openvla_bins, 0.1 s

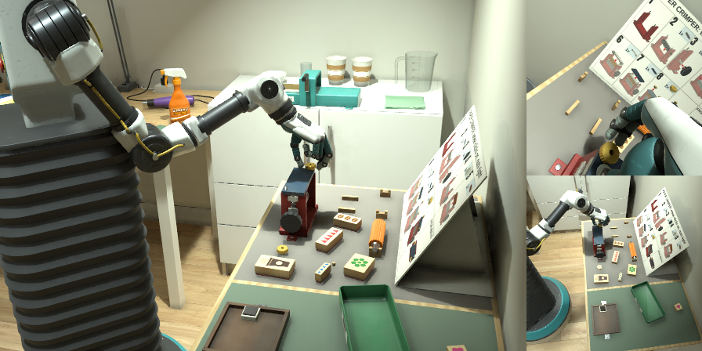R 118 -31 1474, 4 90 43, 99 3 -15, 31, tips 15 24 124, 24 70 125, 6 70 125, -10 41 64, -22 40 58. Base. Camera 728, -4 -91 -42

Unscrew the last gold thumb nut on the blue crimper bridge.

128 128 128 130 165 145 81 128 128 128 128 128 128 128 128 128 128 128 128 128 128 128 128 128 128
